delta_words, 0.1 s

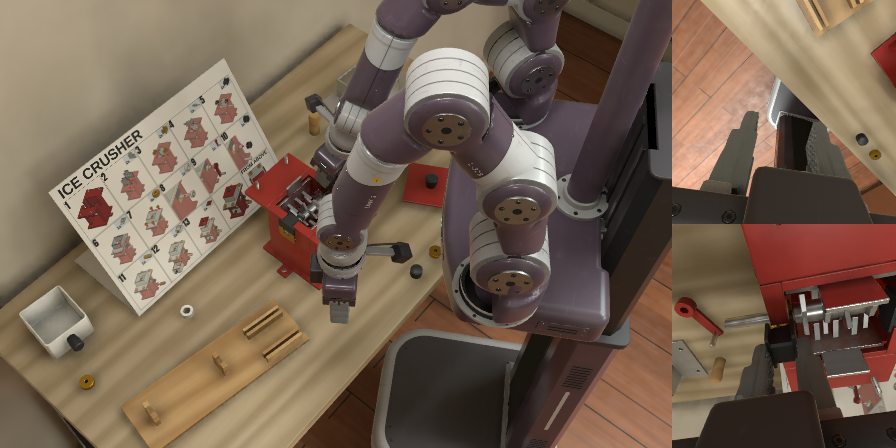R -16 1184 921, -21 95 21, -65 2 -76, 23. L 6 1121 618, 0 100 0, 8 0 100, 44. Base. Camera 1364, 0 83 56, 100 0 0

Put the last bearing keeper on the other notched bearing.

R down 5 tipaway 0 close 22 L right 0 B500500500
